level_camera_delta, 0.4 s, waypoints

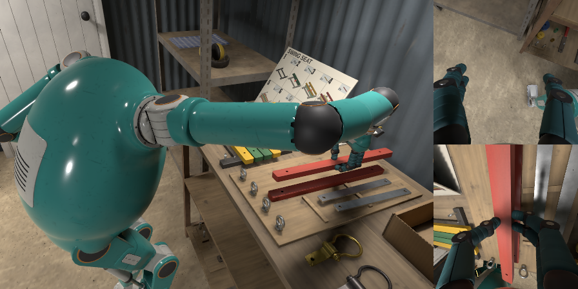R 380 519 711, -10 96 27, 33 29 -90, 17, tips 0 -17 144, 12 17 145, -12 17 145. L -429 858 1122, 39 86 33, 65 0 -76, 126, tips 0 75 145, 12 -74 147, -12 -74 147. Base. Camera 1441, 2 55 83, 100 -3 0

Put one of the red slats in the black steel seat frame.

R400495570504548500485t500529484i500477490m500477490 L500500500
